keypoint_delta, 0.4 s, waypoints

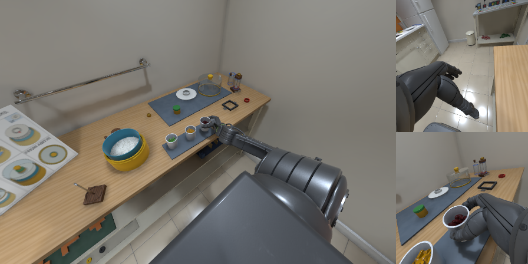R 44 515 520, -73 54 42, 49 -1 87, 50, tips 12 8 105, 20 72 105, 6 71 105, -8 33 51, -18 32 46. L -461 438 -90, -39 91 15, 24 -5 97, 81, tips 13 10 103, 18 -89 104, 3 -90 105, -11 -90 102, -24 -88 86. Base. Head -40 49. Camera 589, 0 75 66, 100 0 0

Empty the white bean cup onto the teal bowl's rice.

R467435500508507492480500473t502522497i499489499m500488498r500501497l500501498 L500500500500500500500500500t500500500 B500500500
